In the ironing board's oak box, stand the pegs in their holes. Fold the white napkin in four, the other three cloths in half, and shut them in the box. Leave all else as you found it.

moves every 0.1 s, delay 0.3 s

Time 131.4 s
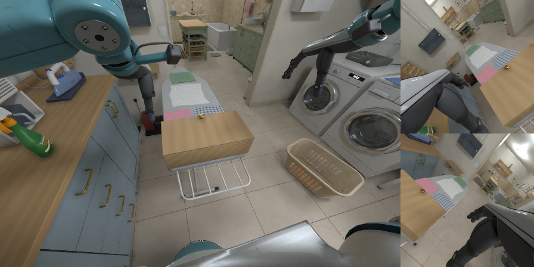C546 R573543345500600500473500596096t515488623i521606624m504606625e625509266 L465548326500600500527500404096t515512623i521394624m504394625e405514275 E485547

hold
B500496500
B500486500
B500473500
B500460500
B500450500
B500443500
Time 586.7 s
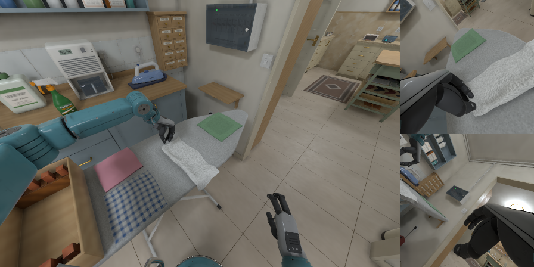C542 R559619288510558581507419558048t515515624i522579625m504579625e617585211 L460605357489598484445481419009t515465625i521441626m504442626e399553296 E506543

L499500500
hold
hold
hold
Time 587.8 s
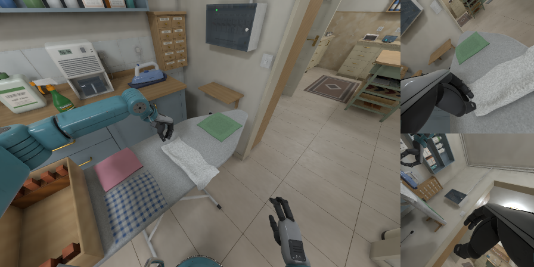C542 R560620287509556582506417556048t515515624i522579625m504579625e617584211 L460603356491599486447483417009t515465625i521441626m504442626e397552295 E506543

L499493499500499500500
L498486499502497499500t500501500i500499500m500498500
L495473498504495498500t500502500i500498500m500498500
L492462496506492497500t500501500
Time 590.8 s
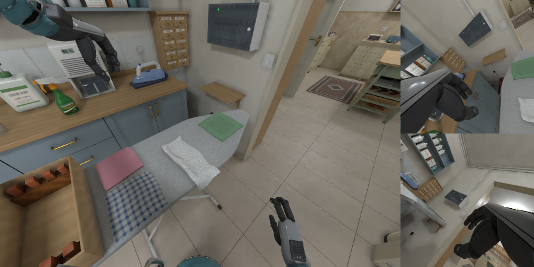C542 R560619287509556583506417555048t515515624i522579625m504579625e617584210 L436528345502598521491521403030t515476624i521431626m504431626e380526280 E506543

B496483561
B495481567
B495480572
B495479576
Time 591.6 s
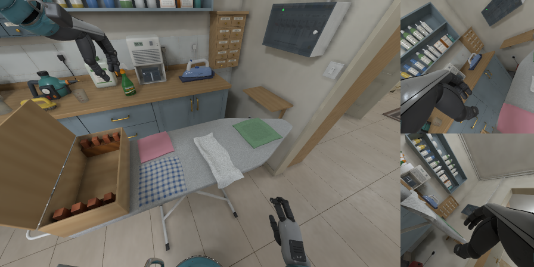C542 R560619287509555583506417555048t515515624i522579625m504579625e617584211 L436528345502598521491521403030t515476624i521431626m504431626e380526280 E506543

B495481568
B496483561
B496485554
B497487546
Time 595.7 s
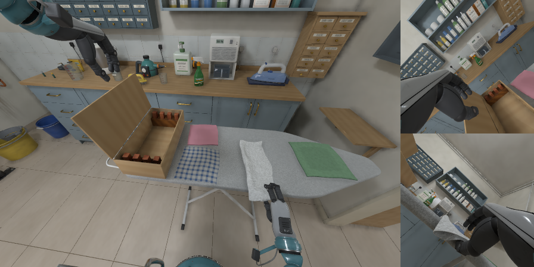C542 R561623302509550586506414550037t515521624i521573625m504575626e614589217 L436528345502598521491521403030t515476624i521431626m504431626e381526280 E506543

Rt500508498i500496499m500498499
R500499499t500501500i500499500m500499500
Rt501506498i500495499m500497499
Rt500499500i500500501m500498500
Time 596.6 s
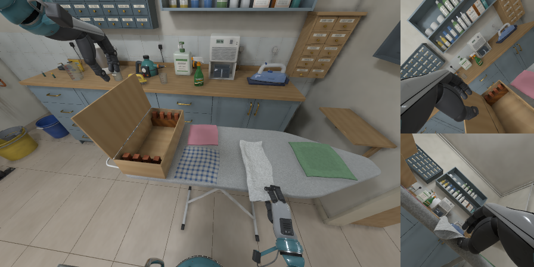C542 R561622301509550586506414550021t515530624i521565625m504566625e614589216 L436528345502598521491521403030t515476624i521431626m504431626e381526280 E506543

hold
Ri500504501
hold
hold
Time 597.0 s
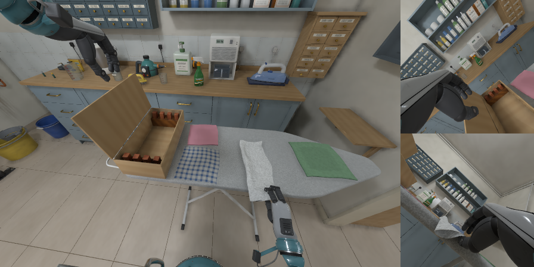C542 R561622301509550586506414550019t515530624i521564625m504565625e614589216 L436528345502598521491521403030t515476624i521431626m504431626e381526280 E506543

Rt500502500i500498500m500498500
Rt501506499i500497500
Rt500503500i500498500m500498500
R500500501t500505500i500495500m500495500
R500501502i500495500m500495500
Rt500504500i500495500m500495500
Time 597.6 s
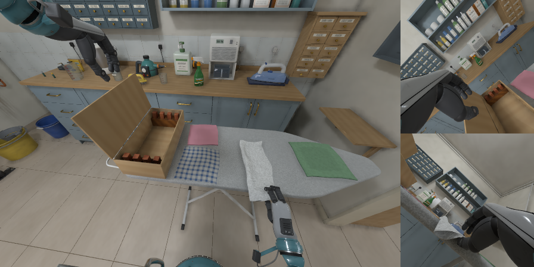C542 R561622301509550586506414550016t515532624i521563625m504564625e614589216 L436528345502598521491521403030t515476624i521431626m504431626e381526280 E506543

hold
Rt500505498i500496498m500498499
Rt500501500i500498500m500498500
Rt500504499i500497499m500498499
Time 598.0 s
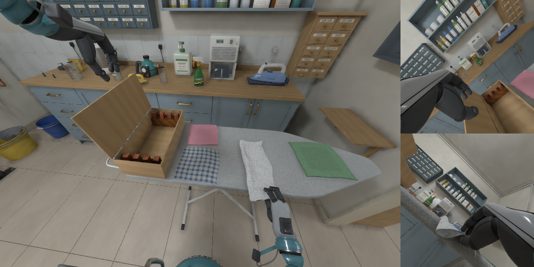C542 R561622302509550586506414550007t515536624i521558626m504558625e614589216 L436528345502598521491521403030t515476624i521431626m504431626e381526280 E506543

Rt501509497i500494498m500497499
Rt502517494i499489496m500494498
Rt502516494m500495498
Ri499489496
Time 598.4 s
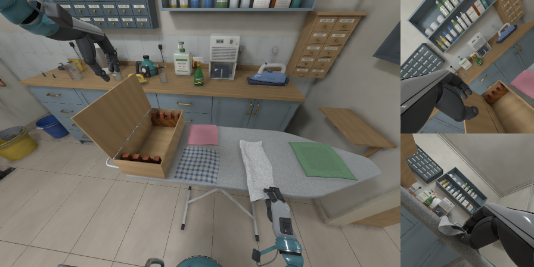C542 R561622302509550586506414550002t515539624i521555625m504556625e614589216 L436528345502598521491521403030t515476624i521431626m504431626e381526280 E506543

Rt502517494m500495498
Rt502517493i500488495
hold
Ri499488495
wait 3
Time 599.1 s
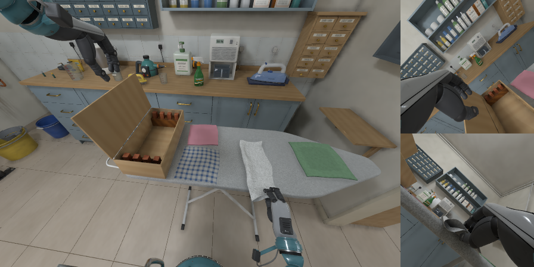C542 R561622302509550586506413550000t515540624i521555625m504555625e614589216 L436528345502598521491521403030t515476624i521431626m504431626e381526280 E506543

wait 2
R500497501499500500500
R500494502497500500500
R500490505495500500500
R501486507493500500500
R501484508492500501500
R501483508492500501500e509490509
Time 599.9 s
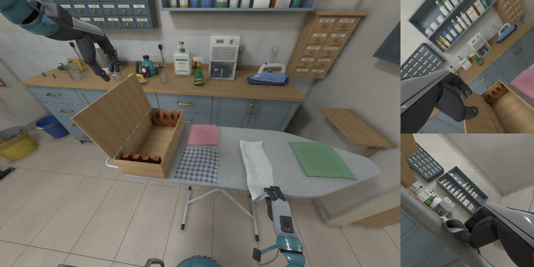C542 R561620303509554584506416553000t515540624i521555625m504555625e615588217 L436528345502598521491521403030t515476624i521431626m504431626e381526280 E506543

R501482510491500501500
R501482512490500501500
R501482514490500501500
R501483515489500501500
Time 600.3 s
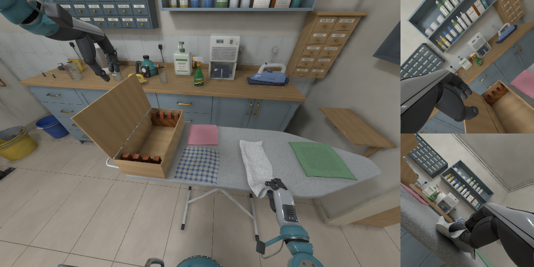C542 R562613306508564577507423563000t515540624i521555625m504555625e619583220 L436528345502598521491521403030t515476624i521431626m504431626e381526280 E506543

R502483516489500502500
R502483517488500502500
R502485517488500501500
R501487517488500501500
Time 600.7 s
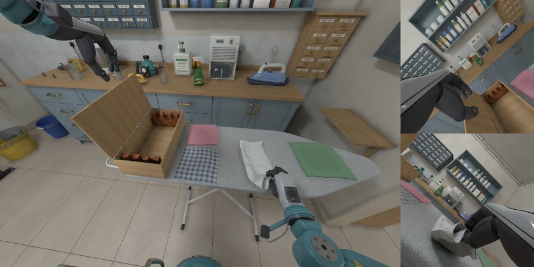C542 R562607311507574567508433573000t515540624i521555625m504555625e621581224 L436528345502598521491521403030t515476624i521431626m504431626e381526280 E506543

R501489518487500502500
R502490519486500502500
R502492519486500502500
R502493519486500502500
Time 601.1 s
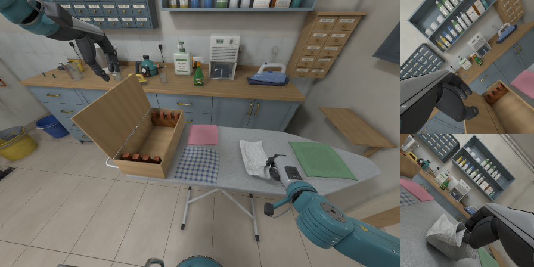C542 R563601319506586551509449585000t515540624i521555625m504555625e621578236 L436528345502598521491521403030t515476624i521431626m504431626e381526280 E506543

R501493519486500502500e495492529
R501494519486500501500e493491529
R501496519486500501500
R502498520486500502500
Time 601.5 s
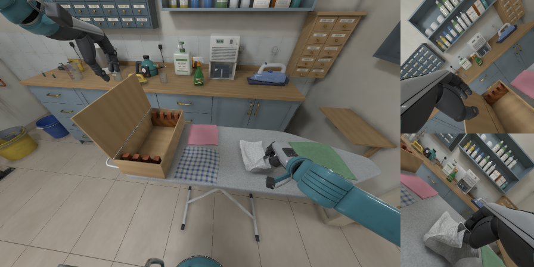C542 R564598326503595532510467594000t515540624i521555625m504555625e619576247 L436528345502598521491521403030t515476624i521431626m504431626e381526280 E506543

R502501520486500502500
R502502520486500502500
R502503520487500502500
R501503521487500502500
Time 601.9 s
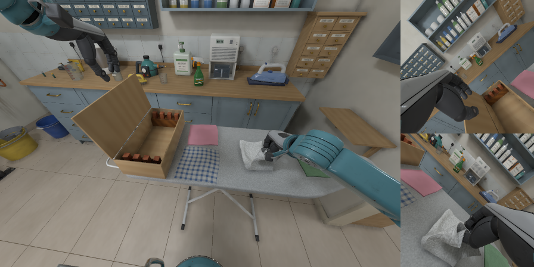C542 R564598334501599512511488599000t515540624i521555625m504555625e615573259 L436528345502598521491521403030t515476624i521431626m504431626e380526280 E506543

R501504521487500501500
R501505520487500501500
R502507519488500501500
R502508519489500501500
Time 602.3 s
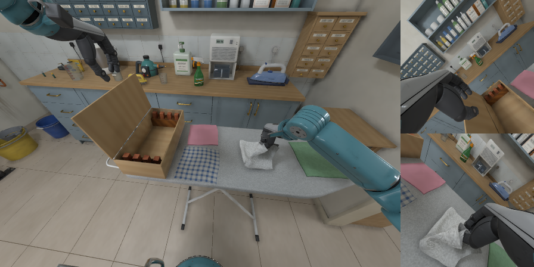C542 R565599342499600492511508599000t515540624i521555625m504555625e608571269 L436528345502598521491521403030t515476624i521431626m504431626e380526280 E506543

R502509518490500501500
R501511518491500501500
R501513518491500501500
R501513518492500501500
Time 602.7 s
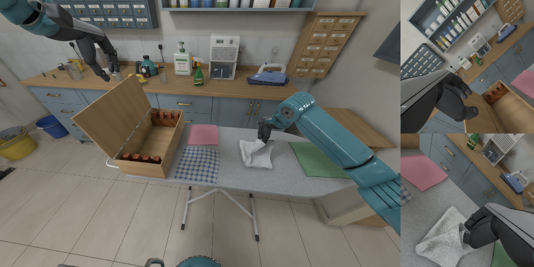C542 R565602349497597474510526596000t515540624i521554625m504555625e600568278 L436528345502598521491521403030t515476624i521431626m504431626e381526280 E506543

R502512517492500501500
R502512515493500500500
R501509511495500500500
R501506507497500500500
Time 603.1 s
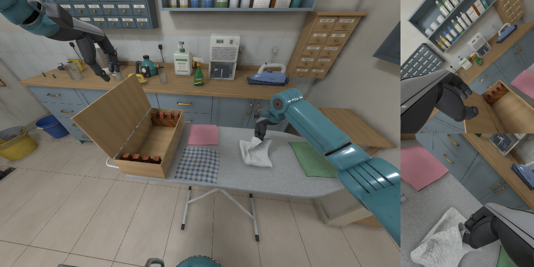C542 R565607356496593463509537592000t515540624i521554625m504555625e594566283 L436528345502598521491521403030t515476624i521431626m504431626e381526280 E506543

R501503504498500500500
hold
hold
hold
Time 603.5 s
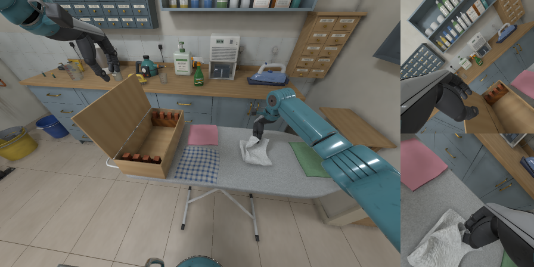C542 R566610360496590456509544589000t515540624i521554625m504555625e585561289 L436528345502598521491521403030t515476624i521431626m504431626e381526280 E506543

R500501501
R500504503
R500507507499500500500
R500509509498500500500
R500510509497500500500
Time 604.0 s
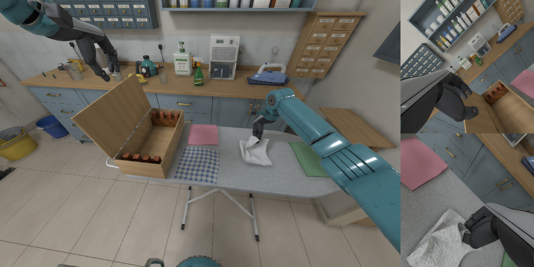C542 R566611360496590456509544589000t515540624i521554625m504555625e584561290 L436528345502598521491521403030t515476624i521431626m504431626e380526280 E506543

R500510509
R500509508499500501500
R500508506499500500500
R500505503
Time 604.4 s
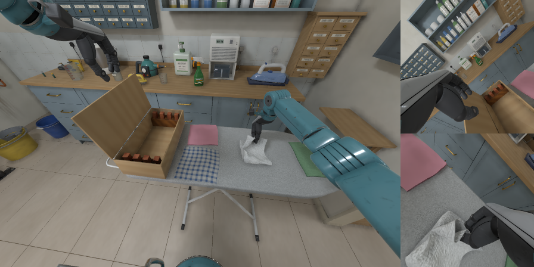C542 R566614363495588453509547588000t515540624i521554625m504555625e577558293 L436528345502598521491521403030t515476624i521431626m504431626e380526280 E506543

R500503501
hold
hold
hold
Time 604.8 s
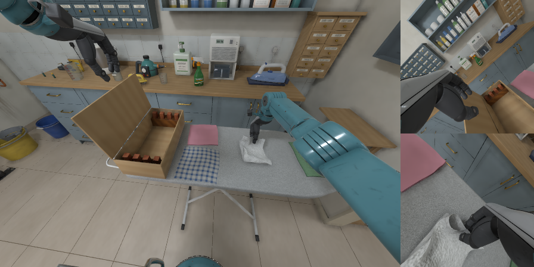C542 R566617365495588452509548587000t515540624i521554625m504555625e566551296 L436528345502598521491521403030t515476624i521431626m504431626e381526280 E506543

hold
hold
hold
R500499500e506504499
Rt501512496i499492497m501497499e508505498
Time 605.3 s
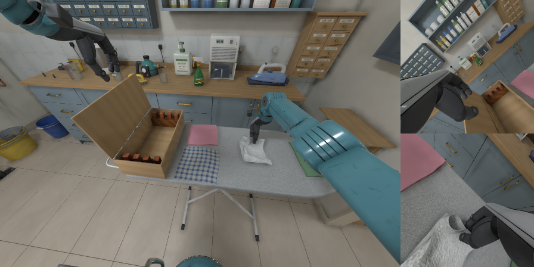C542 R566617365495588452509548587000t515540624i521554625m504555625e566551296 L436528345502598521491521403030t515476624i521431626m504431626e381526280 E506543

R500499500501500500500t500502499i500499499m501501500
R500498501t500494501i500505501m500505501
R501498500t500495501m500504501
R499497501501500500500t500489501i500509501m500508500
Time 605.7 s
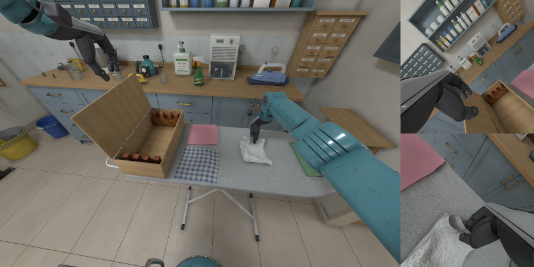C542 R566617365496588452509548587000t515540624i521555625m504555625e568552296 L436528345502598521491521403030t515476624i521431626m504431626e381526280 E506543

R500498502502500500500t500496500i500503500m500502500
R501498502503501500500t500493500i500506500m500506500
R501497502503500500500t500499500i500501500m500501500
R500496504504500500500t500494500i500506500m500507500
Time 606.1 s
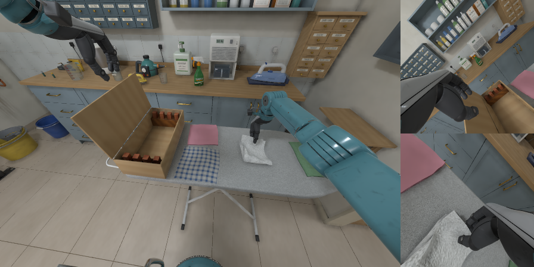C542 R566616366496589454509546588014t515532625i521561626m504561625e571554295 L436528345502598521491521403030t515476624i521431626m504431626e381526280 E506543

R500495506506500499500t500498500i500502500m500502500
R500495506507500499500t500494500i500506500m500506500
R501495506507500499500t500498500i500501500m500501500
R501493506507500500500t500496500i500504500m500504500
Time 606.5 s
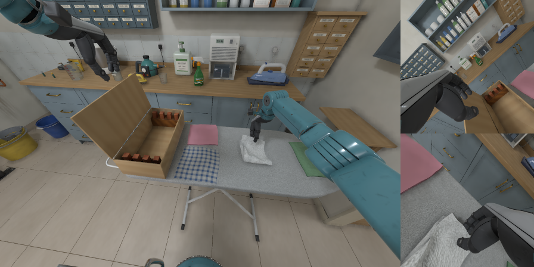C542 R566614367496591459509541591023t515528624i521566626m504566625e575556294 L436528345502598521491521403030t515476624i521431626m504431626e381526280 E506543

R500491505507500500500t500497500
R501488502507500499500
R501486499506500499500e513507492
R501485498506500500500
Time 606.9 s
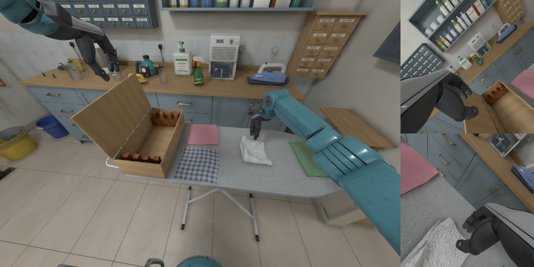C542 R566612370497595469510531594030t515524624i521570626m504570625e580558292 L436528345502598521491521403030t515476624i521431626m504431626e381526280 E506543

R500484499507500500500
R500485499506500499500
R501486499506500499500
R501490499504500499500
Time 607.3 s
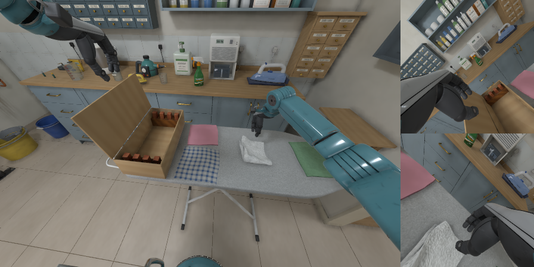C542 R567605371498598480510520597034t515522624i521571626m504571625e588561288 L436528345502598521491521403030t515476624i521431626m504431626e381526280 E506543

R500493499503500500500
hold
R500499500
hold
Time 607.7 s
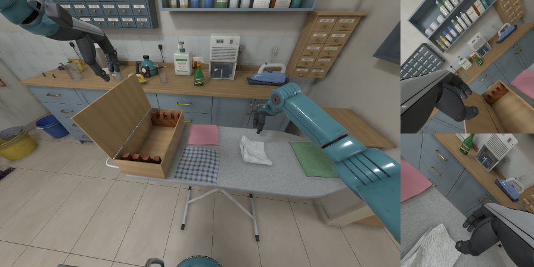C542 R567601371499599486510514599034t515522624i521571626m504571625e591562286 L436528345502598521491521403030t515476624i521431626m504431626e380526280 E506543

hold
R499501494501500500500i500501500
R498502486502501500500t500498500i500502500m500502500
R497503474504501499500
R495504463505501499500t500498500i500502500m500502500
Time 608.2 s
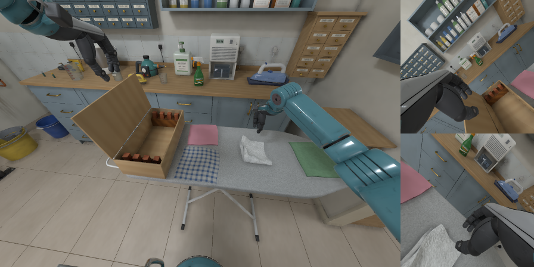C542 R567600370499599487510513599034t515522624i521571626m504571625e592563285 L436528345502598521491521403030t515476624i521431626m504431626e381526280 E506543

R494505456506500499500t500498500i500502500m500502500
R494506456507500499500t500498500
R494509461506501500500t500498500i500502500m500502500e522510472
R495512469505501500500t500498500
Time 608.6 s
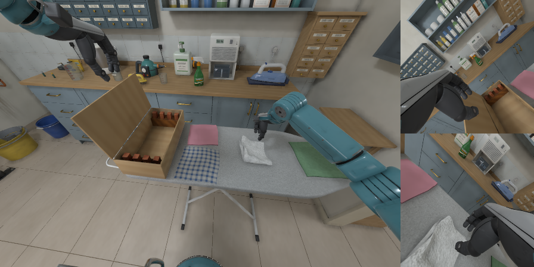C542 R565602356500600495511505599038t515520624i521574626m504574626e602570275 L436528345502598521491521403030t515476624i521431626m504431626e380526280 E506543

R496514476504500500500m500502500
R497516481504500500500t500498500i500501500
R498517484504500499500
R498517487504500499500
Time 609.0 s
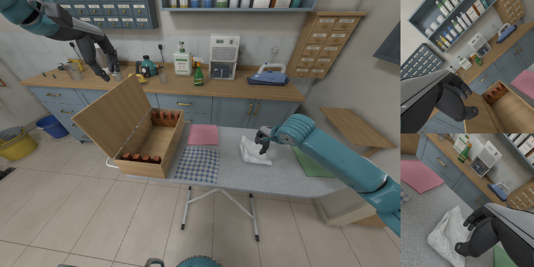C542 R563606344500600503512497599042t515519624i521576626m504576626e609573267 L436528345502598521491521403030t515476624i521431626m504431626e380526280 E506543

R499516491
R499515496501500500500
R499514499501500500500
R500513500
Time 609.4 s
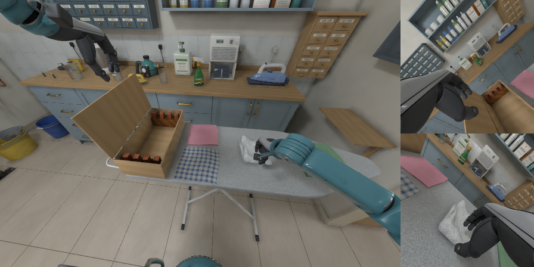C542 R562613337501600509512491599044t514517624i521576626m504577626e612577259 L436528345502598521491521403030t515476624i521431626m504431626e380526280 E506543

R500510500501500500500
R500507500
R500505500
R500505500
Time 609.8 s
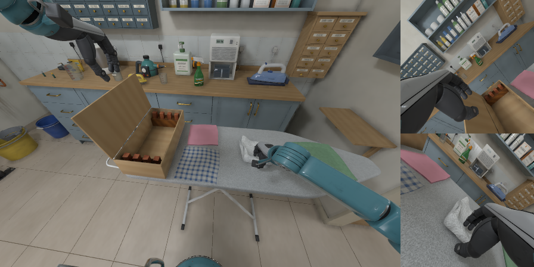C542 R562618337501599510512490599044t514517624i521576626m504577626e612579257 L436528345502598521491521403030t515476624i521431626m504431626e381526280 E506543

hold
R500502500
hold
hold
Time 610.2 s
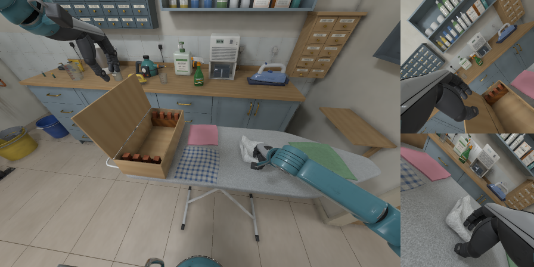C542 R562621337501599511512489599044t514517624i521576626m504577626e611581256 L436528345502598521491521403030t515476624i521431626m504431626e381526280 E506543

Rt501500500
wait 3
Rt500501500i500499500m500498500
R500500501499500500500
R500500502i500498500m500499500
R500500503t501507499i500494499m500498499
R501500502501500500500t501514498i500490498m500496499
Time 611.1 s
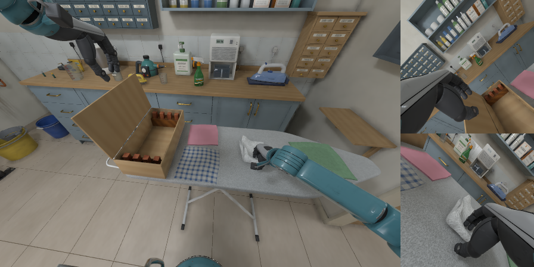C542 R562621337501599510512490599043t515518624i521576626m504575626e611581256 L436528345502598521491521403030t515476624i521431626m504431626e381526280 E506543

R501500502t500501500i500497500m500498500
R501500502501500500500t499501501i500499501m500496501
R500500503501500500500t500499500i500501500m500500501
R500500503502500500500t500508499i500495499m500498499
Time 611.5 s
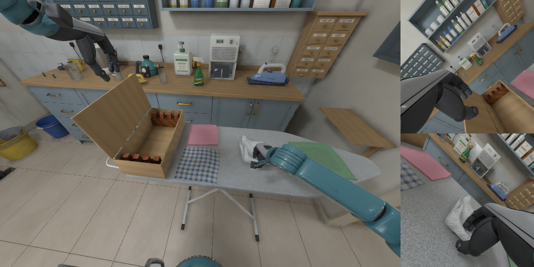C542 R562621338501599511512489599029t516526623i521568624m504573625e611581257 L436528345502598521491521403030t515476624i521431626m504431626e381526280 E506543

R500500502t500503500i500497500m500495499
R500500502502500499500t500502501i500497501m500495500
R500500502t500501501i500498501
R500500502502500500500t500503500i500496500m500496500
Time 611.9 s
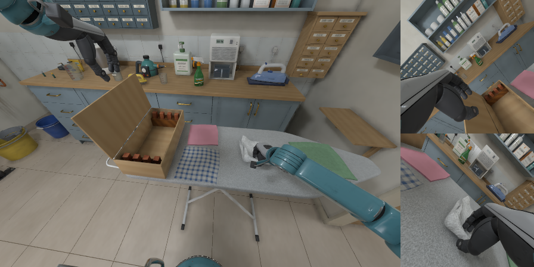C542 R562621339501599513512487598024t515529623i521566625m504570625e611581256 L436528345502598521491521403030t515476624i521431626m504431626e381526280 E506543

R501500502502500500500m500499499
R501500502502500500500t501512497i499491498m500496499
R500500502502500500500t502520494i499487496m500494498
R500500502t502521493i499486495m500493498
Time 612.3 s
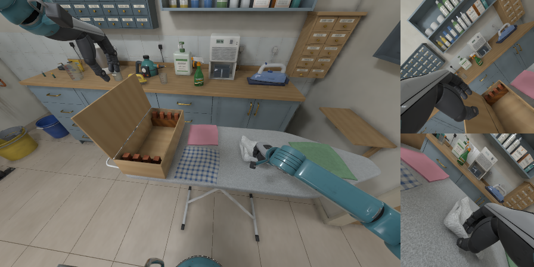C542 R563621340502599515512484598019t515530624i521563626m504565625e611581256 L436528345502598521491521403030t515476624i521431626m504431626e381526280 E506543

R500500502502500500500t501516494i500489496m500494498
R500501502i500489496m500495499
R500501501t501513495
R500501501500500499500i499488496m500495499
